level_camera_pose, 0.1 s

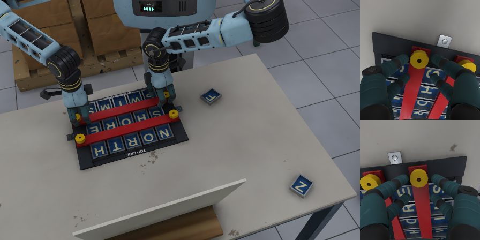R -308 857 707, 0 100 0, -22 0 98, 36, tips 19 -26 131, 19 26 131, -19 25 131, -19 -25 131. L -63 858 786, 0 100 0, 51 0 -86, 36, tips 19 26 131, 19 -26 131, -19 -26 131, -19 25 131. Base. Camera 900, 0 78 63, 100 0 0
R423714427500600500478500598036t500500500i500500500m500500500r500500500 L484715447500600500551500414036t500500500i500500500m500500500r500500500 B500500500

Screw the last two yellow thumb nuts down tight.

R421714429500600500423500563036i500501500 L487714445500600500593500465035r500501501
